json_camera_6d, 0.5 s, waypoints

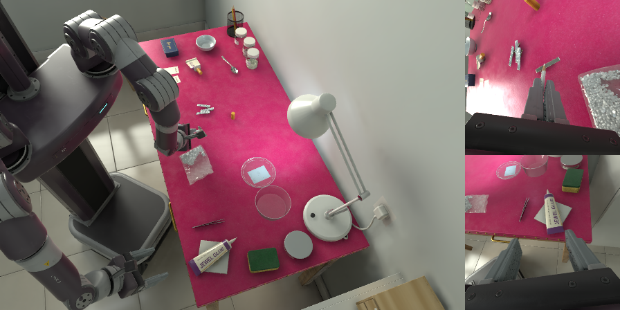R -213 303 920, 61 -2 79, 56 72 -41, 70. L -158 -87 1296, 26 -23 94, 4 97 23, 7. Camera 1113, 3 -52 -85
{"right": {"position": [-0.213, 0.303, 0.920], "rotation": [0.564, -0.692, -0.450, 0.556, 0.722, -0.412], "gripper": 0.070}, "left": {"position": [-0.158, -0.087, 1.296], "rotation": [0.965, 0.022, -0.260, 0.040, 0.972, 0.230], "gripper": 0.007}}

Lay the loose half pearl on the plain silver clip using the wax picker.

{"right": {"position": [-0.213, 0.303, 0.920], "rotation": [0.565, -0.692, -0.450, 0.556, 0.722, -0.413], "gripper": 0.070}, "left": {"position": [-0.157, -0.084, 1.299], "rotation": [0.965, 0.022, -0.261, 0.040, 0.973, 0.229], "gripper": 0.008}}
